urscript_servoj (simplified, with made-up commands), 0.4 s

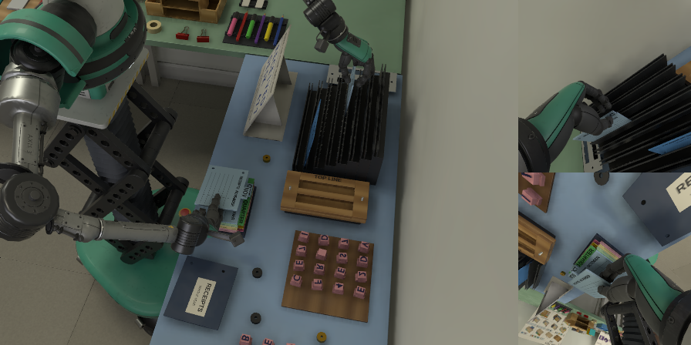R joints 69 73 -109 102 -46 43 -101, 344 -180 102, -7 99 -12, 0 -12 -99, 0, tips 15 40 125, 24 55 125, 6 55 125, -10 42 56, -22 41 51. L joints 87 49 -99 89 53 -52 60, 606 227 198, 4 0 -100, -100 -5 -4, 15, tips 15 -32 124, 24 -61 126, 6 -62 125, -10 -40 66, -22 -39 59. Torso joints 347. Base. Camera 630 -882 1184, -15 59 -79, 97 25 0
right: servoj([1.2051, 1.2673, -1.8945, 1.7834, -0.8051, 0.7520, -1.7600])
right: rq_move(255)
right: set_thumb([0.015, 0.040, 0.125])
right: set_index([0.024, 0.055, 0.125])
right: set_middle([0.006, 0.055, 0.125])
right: set_ring([-0.010, 0.042, 0.056])
right: set_little([-0.022, 0.041, 0.051])
left: servoj([1.5157, 0.8574, -1.7317, 1.5587, 0.9198, -0.9000, 1.0385])
left: rq_move(216)
left: set_thumb([0.015, -0.032, 0.124])
left: set_index([0.024, -0.061, 0.126])
left: set_middle([0.006, -0.062, 0.125])
left: set_ring([-0.010, -0.040, 0.066])
left: set_little([-0.022, -0.039, 0.059])
set_torso([0.347])
set_base([0.000, 0.000, 0.0000])

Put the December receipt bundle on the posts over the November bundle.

right: servoj([1.2635, 1.2655, -1.9385, 1.8359, -0.9754, 0.7145, -1.5907])
right: rq_move(254)
right: set_thumb([0.016, 0.054, 0.120])
right: set_index([0.022, 0.048, 0.123])
right: set_middle([0.006, 0.048, 0.122])
right: set_ring([-0.011, 0.042, 0.057])
right: set_little([-0.021, 0.041, 0.052])
left: servoj([1.4808, 0.8584, -1.7376, 1.5613, 0.8771, -0.8783, 1.0704])
left: rq_move(255)
left: set_thumb([0.015, -0.040, 0.125])
left: set_index([0.023, -0.051, 0.126])
left: set_middle([0.006, -0.052, 0.126])
left: set_little([-0.021, -0.039, 0.059])
